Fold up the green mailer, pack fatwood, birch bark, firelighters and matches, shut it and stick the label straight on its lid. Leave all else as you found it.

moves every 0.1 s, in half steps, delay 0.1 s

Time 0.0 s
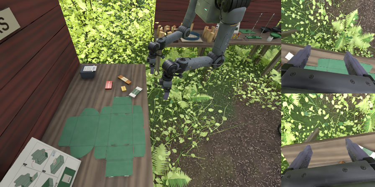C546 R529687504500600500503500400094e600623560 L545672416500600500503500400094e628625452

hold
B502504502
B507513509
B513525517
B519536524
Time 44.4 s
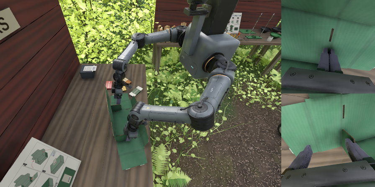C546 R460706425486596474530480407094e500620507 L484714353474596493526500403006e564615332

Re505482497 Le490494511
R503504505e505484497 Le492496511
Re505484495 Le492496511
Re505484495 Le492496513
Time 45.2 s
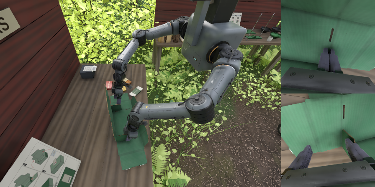C546 R460706425486596475530480407094e502612504 L484714353474596493526500403006e561607335

Re507486495 Le494500515
R504500503e507488493 Le494502515
Re505492497
hold
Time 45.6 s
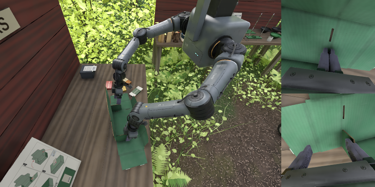C546 R460705425486596474530479407094e504610502 L484714353474596493526500403006e560605337

hold
hold
hold
R538486526498500500500
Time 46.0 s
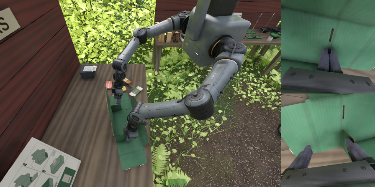C546 R460706425486596474530479407094e503610502 L484714353474596493526500403006e560605336

R573470550496498499500
R583464562496498497500e487482605
R584464556494500497500e495482594
R586466556494500497500e502486589
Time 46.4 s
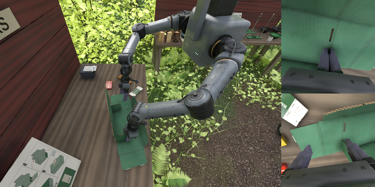C546 R476698435487595471531476408094e501607524 L484714353474596493526500403006e560605337

R584470558496498497500e507492582
R575486550e510500566
R563512538498500498500e511510546
R543550525498500498500e512528524
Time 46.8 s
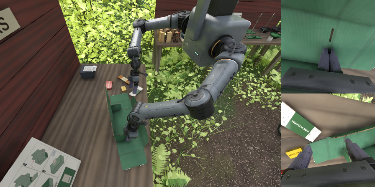C546 R492695446488594469531473409094e503607539 L484714353474596493526500403006e560605337

R520576511e512540504
R484560499e504526486
R447528488e496506475
R433508473502500500500e491498454
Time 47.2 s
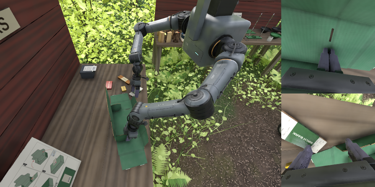C546 R489707445488594468531473409094e504612536 L484714353474596493526500403006e560605337

R442502456506500501500e489496431
R457496440508502503500
R471494429508502503500
R481494426506502501500
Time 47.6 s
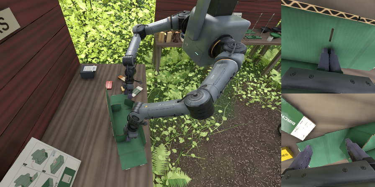C546 R478706433487595472531477408094e502612519 L484714353474596493526500403006e560605337

R489492431504502501500
R517492446
R549496459e505502466
R557502475e503500482
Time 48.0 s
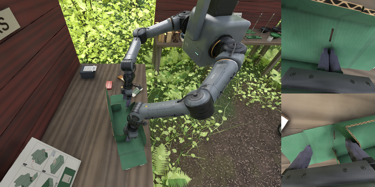C546 R481705420487596474530479407093e503612506 L484714353474596493526500403006e560605336

R544502489
R518502503
R490502513
R459504526
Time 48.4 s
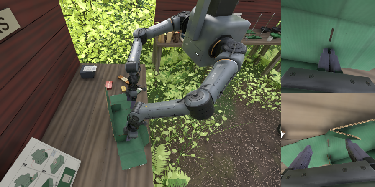C546 R484705419486596474530479407094e503612506 L484714353474596493526500403006e560605336

R445502538
R460490550
R483474554
R496442538e487464541
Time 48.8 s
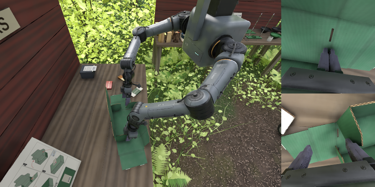C546 R476702428486596474530479407094e502610514 L484714353474596493526500403006e560605336

R500418512504500503484e488448514
R499432480510502512500e493456465
R501460456515506521466e502468421
R503476442518508525500
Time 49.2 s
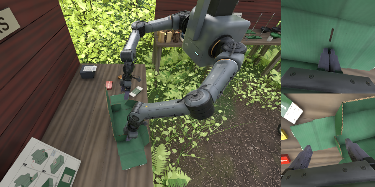C546 R475688425478595480529487405094e500600508 L484714353474596493526500403006e560605337

R501482441520508525500
R502490464514504516500
R504498490
hold
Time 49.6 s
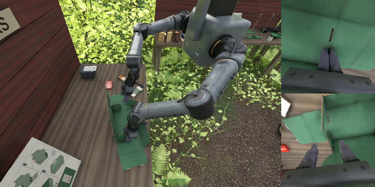C546 R474685416465593490527500404060e504598493 L484714353474596493526500403006e560605337

hold
hold
hold
R515544506500502500497
R527586508500502500496
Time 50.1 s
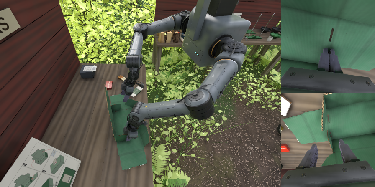C546 R474686416465593490527500404060e504600493 L484714353474596493526500403006e560605336

R533602509
R529594509e515550494
R521574507500500500495e513536494
R510552504498500500493e509524493
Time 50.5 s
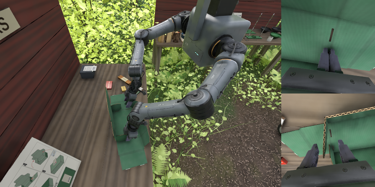C546 R480707417465593491526500403051e507611491 L484714353474596493526500403006e560605337

R494530499
R482514497
R477508494
R475508494502500498493
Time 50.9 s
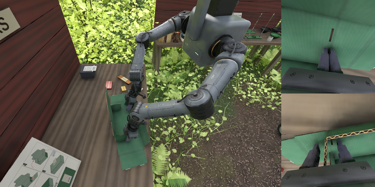C546 R477712416465593490526499403049e509613489 L484714353474596493526500403006e560605337

R475508494
R473508492500500502488
R473508492
R475508492500500500486
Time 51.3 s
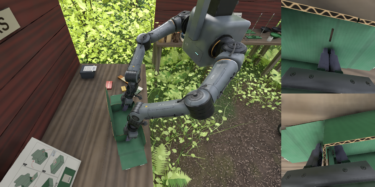C546 R471713414466593490526500404030e511614485 L484714353474596493526500403006e560605336

R485510492
R492512497500500500484
R502520500
R508528501
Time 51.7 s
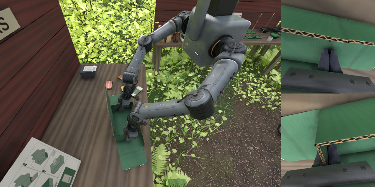C546 R467713413466594491526500404007e513614482 L484714353474596493526500403006e560605337

R508530503
hold
hold
L506502503500500500500
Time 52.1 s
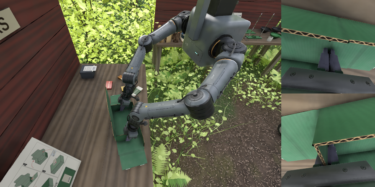C546 R467713412466594491526501404007e513615481 L484714353474596493526500403006e560605336

hold
hold
hold
hold
L504502501500500500500
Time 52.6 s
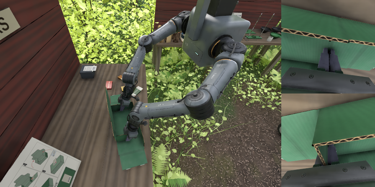C546 R467713412466594491526500403007e513615481 L484714353474596493526500404006e560605336

hold
hold
hold
L504502501500500500519
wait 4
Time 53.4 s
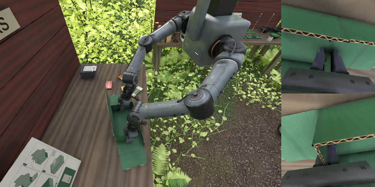C546 R467713412466594491526500403007e513615481 L484714353474596493526500403025e560605336

hold
L506498501500500500509
L510474504500500498500
L514442504500500498509
L516420503
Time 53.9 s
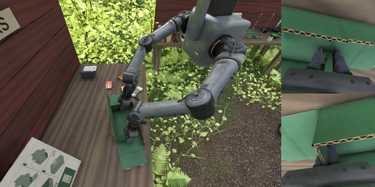C546 R467713412466594491526500403007e513615481 L485709354475597493526500403041e562601334

L518412499502500500513
L534428487508502499500e542458466
L555456474512504500515
L575480461518504501500
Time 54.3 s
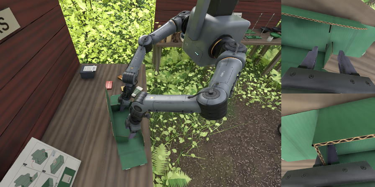C546 R467713412466594491526500403007e513615481 L490692352474597497525504403063e573593326

L586496453522506500517
L591504448522506500500
L589506451522506501509
L575526461518504501500
